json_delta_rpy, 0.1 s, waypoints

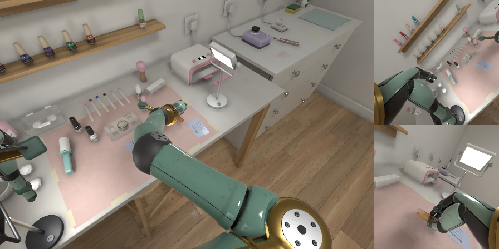R 536 -320 46, 39 -13 -91, 9 -98 17, 9, tips 13 27 105, 18 48 106, 3 50 106. L 385 72 306, 0 0 -100, -100 0 0, 81, tips 13 10 103, 18 -89 104, 3 -89 105. Camera 117 -46 591, 50 -39 -77, -62 -79 0

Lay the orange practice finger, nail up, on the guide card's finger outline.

{"right": {"position": {"x": -11.0, "y": 57.0, "z": 0.4}, "rotation": {"roll": 0.1, "pitch": 0.4, "yaw": -2.2}, "grip": 0.00, "thumb": {"thumb_x": 0.4, "thumb_y": 8.0, "thumb_z": -2.2}, "index": {"index_x": -1.0, "index_y": -5.0, "index_z": -1.2}, "middle": {"middle_x": 0.2, "middle_y": -2.9, "middle_z": -1.1}}, "left": {"position": {"x": 0.0, "y": -0.4, "z": 0.0}, "rotation": {"roll": 0.0, "pitch": -0.1, "yaw": 0.0}}}
